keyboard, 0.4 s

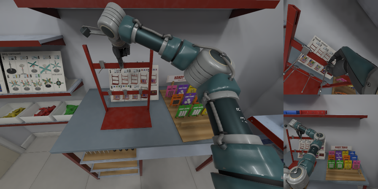R -112 184 505, 0 99 17, -7 -17 98, 4, tips 15 34 124, 15 61 126, 6 45 63, -10 43 56, -22 42 51. Base. Camera 571, 0 63 78, 100 0 0

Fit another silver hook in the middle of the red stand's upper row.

> z10 thumb 0 -7 0 index -1 7 0 middle 0 0 3 ring 0 0 2 little 0 -1 2
